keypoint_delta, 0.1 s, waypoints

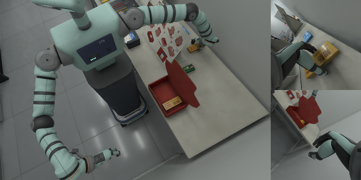R -185 728 -19, 23 97 -7, 86 -17 47, 26, tips 13 20 104, 17 59 106, 3 59 105. L 379 993 774, 0 100 0, 41 0 -91, 72, tips 13 4 104, 18 -81 105, 3 -81 105. Base. Camera 1859, -10 92 39, 99 11 0

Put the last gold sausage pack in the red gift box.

R499500500498501497506499502t500500500i500500500m500500500 L499500500496501513507501488t500491500i499509500m500508500 B500500500
